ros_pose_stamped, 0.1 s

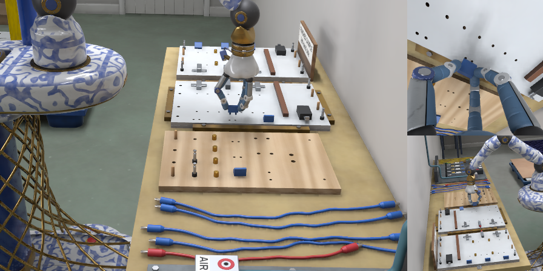R 547 -58 64, 0 0 -100, 100 -1 0, 16, tips 0 -35 146, 4 3 146, -7 3 146. Base. Camera 427 -1410 681, 2 88 -47, 100 -1 2
pose: {position: {x: 0.5467, y: -0.0584, z: 0.0636}, orientation: {x: -0.709, y: -0.705, z: 0.000, w: 0.001}}
gripper: {position: 0.0158}
thumb: {thumb_x: 0.0000, thumb_y: -0.0352, thumb_z: 0.1463}
index: {index_x: 0.0043, index_y: 0.0031, index_z: 0.1461}
middle: {middle_x: -0.0065, middle_y: 0.0029, middle_z: 0.1463}
base: {forward: 0.0000, left: 0.0000, turn_left: 0.000}

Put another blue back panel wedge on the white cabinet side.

pose: {position: {x: 0.5464, y: -0.0574, z: 0.0584}, orientation: {x: -0.700, y: -0.714, z: 0.004, w: 0.003}}
gripper: {position: 0.0181}
thumb: {thumb_x: 0.0000, thumb_y: -0.0177, thumb_z: 0.1406}
index: {index_x: -0.0152, index_y: -0.0092, index_z: 0.1315}
middle: {middle_x: 0.0133, middle_y: -0.0079, middle_z: 0.1316}
base: {forward: 0.0002, left: 0.0001, turn_left: 0.000}
